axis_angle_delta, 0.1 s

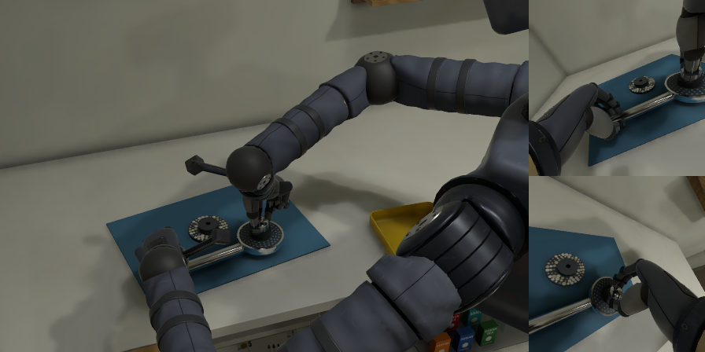R 502 21 62, 0 0 -100, 33 -94 0, 22, tips 15 28 124, 24 64 125, 6 65 125, -10 43 56, -22 42 51. L 568 168 26, 8 -42 -91, -87 41 -26, 13, tips 14 -31 124, 20 -58 125, 4 -60 124, -13 -60 121, -28 -56 109. Base. Camera -128 863 926, 48 -65 -58, -80 -60 0

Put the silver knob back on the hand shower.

right position: 0.0 0.0 0.0; rotation: 0.16 -0.01 0.99 3.0; gripper: 2.5; thumb: 0.0 -0.2 0.0; index: 0.0 0.2 0.0; middle: 0.0 0.2 0.0; ring: 0.0 0.0 0.0; little: 0.0 0.0 0.0
left position: 0.1 0.1 -0.2; rotation: 0.56 0.48 0.68 0.3; gripper: 0.0; thumb: 0.2 -2.9 -1.2; index: 0.0 1.2 -0.4; middle: 0.1 1.1 -0.5; ring: 0.1 0.5 -0.2; little: 0.0 0.0 0.0
base: 0.0 0.0 0.0
